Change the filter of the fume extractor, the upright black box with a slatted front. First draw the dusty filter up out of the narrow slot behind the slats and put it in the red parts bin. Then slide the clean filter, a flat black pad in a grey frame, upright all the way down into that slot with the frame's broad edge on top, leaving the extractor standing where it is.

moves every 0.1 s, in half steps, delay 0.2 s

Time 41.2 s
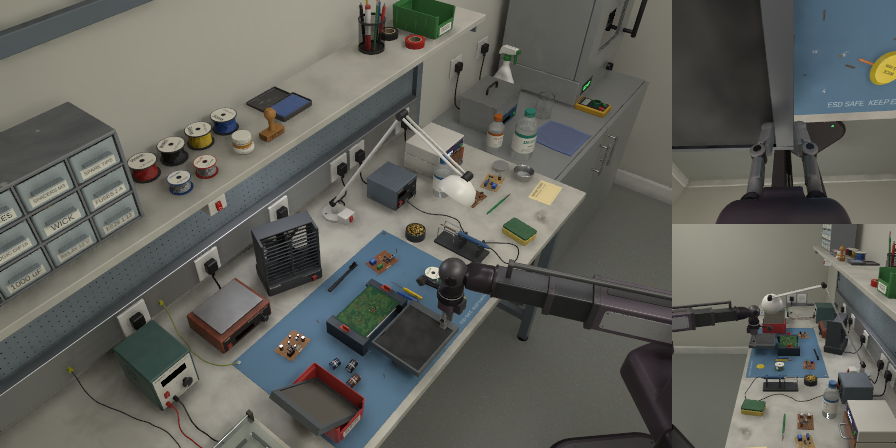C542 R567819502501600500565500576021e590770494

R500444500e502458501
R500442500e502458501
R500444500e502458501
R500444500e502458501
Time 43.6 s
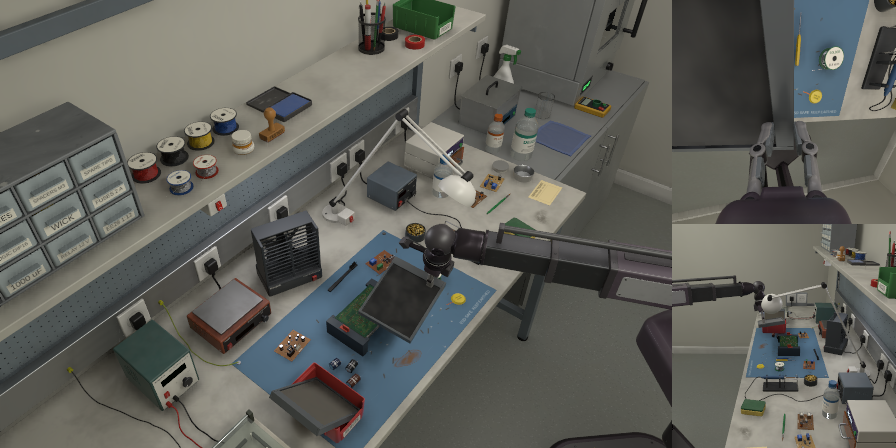C542 R552787514501594533551471581021e575740490

R425464549543480496500
R429458550543480494500
R431454548543480494500
R434448547543482494500
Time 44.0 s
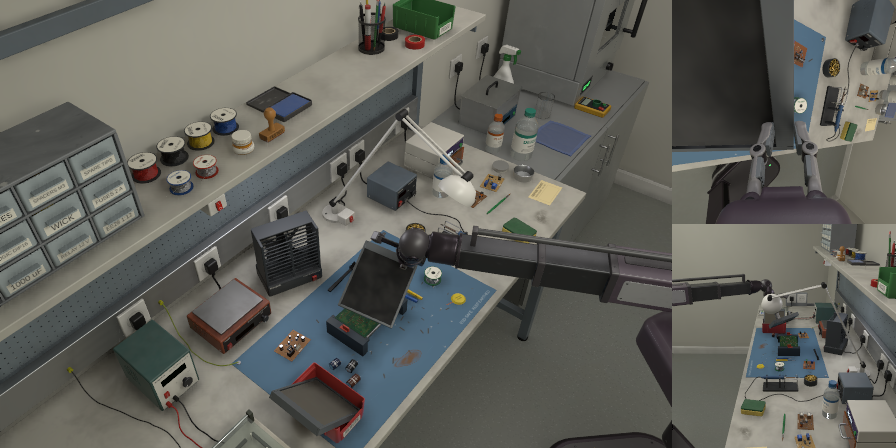C542 R535779525497579561537444574021e561740489

R436444546544482492500
R437442544544482492500
R438438540544482492500
R437436535544482492500
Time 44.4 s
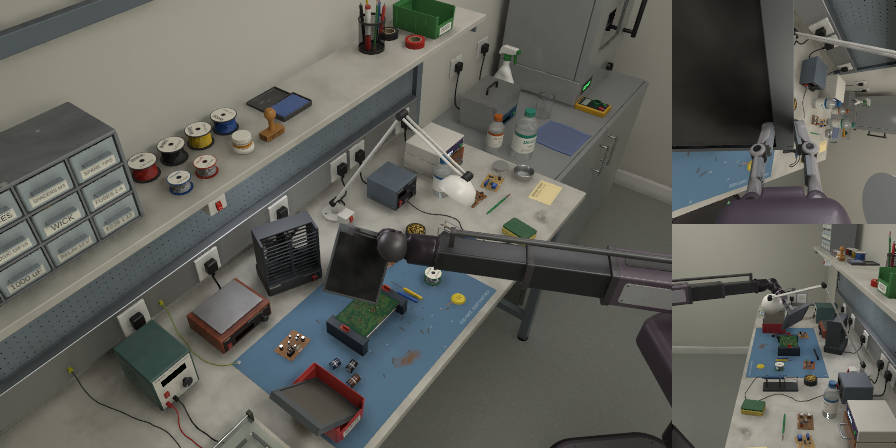C542 R521768535491555583524421556021e549740488

R433434534543482490500
R430434531543482490500
R424436530540480491500
R418440530538478491500
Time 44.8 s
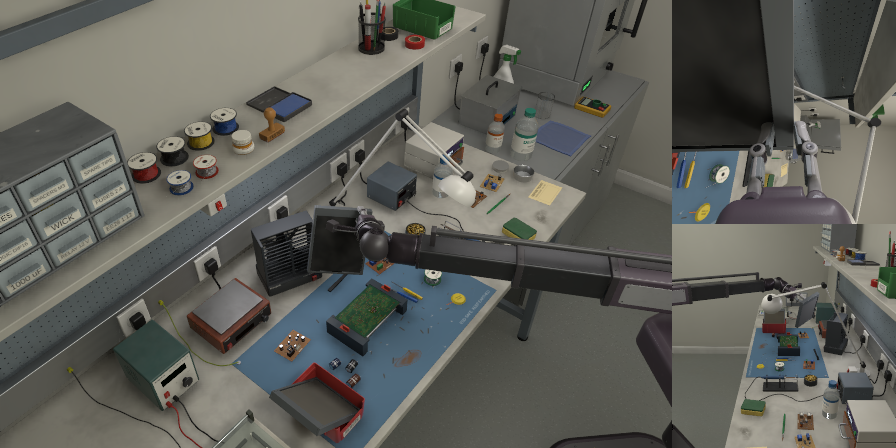C542 R506754542482527595511405529021e539740490

R408448535534476491500
R403458540529476494500
R408470541520480496500
R420484539511484497500
